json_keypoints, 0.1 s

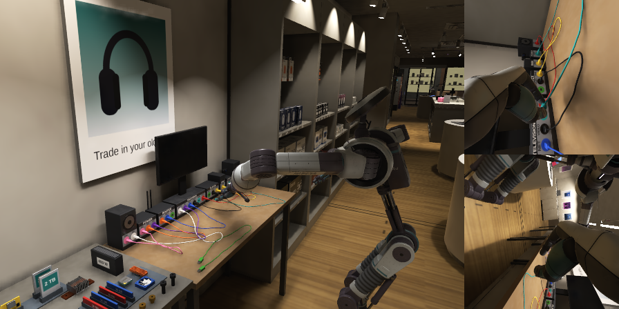R 417 -342 138, 61 44 -66, -50 86 12, 16, tips 21 33 153, 23 84 155, 9 54 92. L 874 162 91, 74 18 -65, -33 94 -12, 2, tips 18 -41 153, 24 -72 156, 9 -56 79. Base. Camera -138 1760 835, 49 -84 -24, -86 -50 1
{"right": {"points": [344.5, -394.8, 217.1, 426.1, -357.3, 135.5, 408.2, -326.5, 139.6], "thumb": [21.0, 32.6, 153.1], "index": [23.2, 83.6, 154.5], "middle": [8.8, 54.2, 92.4]}, "left": {"points": [785.3, 140.0, 169.0, 870.3, 171.9, 89.7, 877.5, 151.2, 92.3], "thumb": [17.7, -41.3, 153.5], "index": [24.0, -71.8, 156.0], "middle": [8.9, -55.6, 78.5]}, "base": [0.0, 0.0, 0.000]}

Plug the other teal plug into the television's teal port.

{"right": {"points": [345.2, -394.6, 217.0, 426.8, -357.2, 135.3, 408.8, -326.2, 139.5], "thumb": [21.3, 32.3, 153.1], "middle": [8.8, 54.2, 92.6]}, "left": {"points": [836.1, 165.1, 157.8, 925.9, 178.4, 78.7, 928.7, 158.7, 81.1], "thumb": [22.1, -60.3, 148.1], "index": [27.2, -52.0, 149.1], "middle": [8.9, -55.4, 78.8]}, "base": [0.1, 0.1, 0.000]}
